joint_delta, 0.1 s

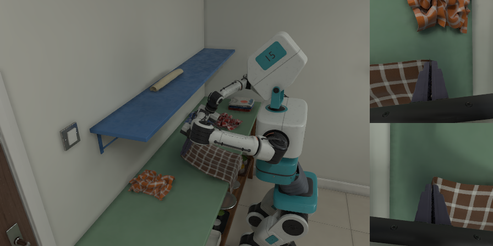R joints 105 45 -102 113 76 -76 -19, 523 -180 137, 42 0 -91, -91 1 -42, 2. L joints 111 25 -108 106 80 -72 -7, 523 76 138, 43 0 -90, 90 0 43, 3. Torso joints 293. Base. Camera -15 1346 999, 34 -83 -44, -93 -36 -4

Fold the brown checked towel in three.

R474469479428480544472503 L470483477433481537462503 B500500500
